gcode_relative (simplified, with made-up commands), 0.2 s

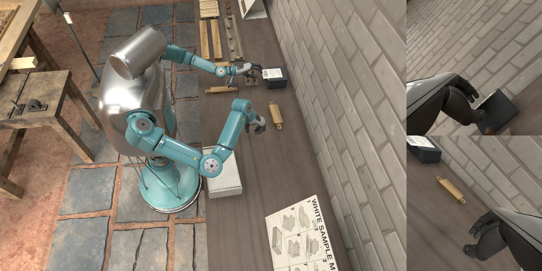R 532 -106 983, -19 -1 -98, 98 5 -19, 26, tips 15 27 124, 21 67 126, 4 67 126. L 637 339 922, 83 0 -56, -56 -1 -83, 28, tips 15 -25 124, 21 -68 125, 4 -68 125. Base. Camera 327 -822 2058, -3 55 -83, 100 -4 -6

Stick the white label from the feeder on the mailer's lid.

T1 G91 G1 X0.0 Y0.0 Z0.0 A0.0 B0.0 C0.0 S25.9
T2 G91 G1 X15.0 Y0.1 Z-0.7 A0.0 B0.0 C0.0 S28.2
